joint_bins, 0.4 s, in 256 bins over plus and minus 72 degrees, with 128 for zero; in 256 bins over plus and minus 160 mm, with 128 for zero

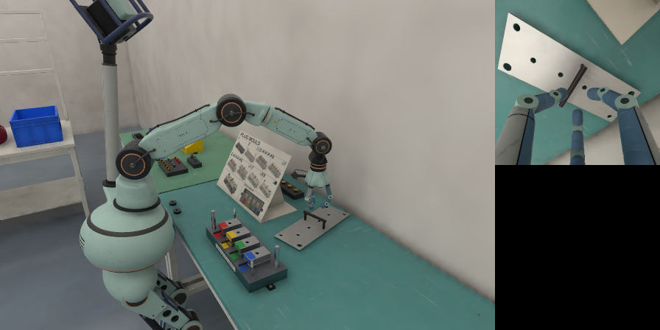R joints 24 52 60 3 61 -40, 583 -264 99, -1 -1 -100, 97 25 -1, 36, tips 0 -26 147, 22 13 146, -22 13 147. Torso joints 280. Base. Camera -201 -1157 765, 44 81 -39, 88 -48 -2

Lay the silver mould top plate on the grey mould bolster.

127 129 126 128 129 129 64 128 128 128 128 128 128 128 128 128 128 126 127 128
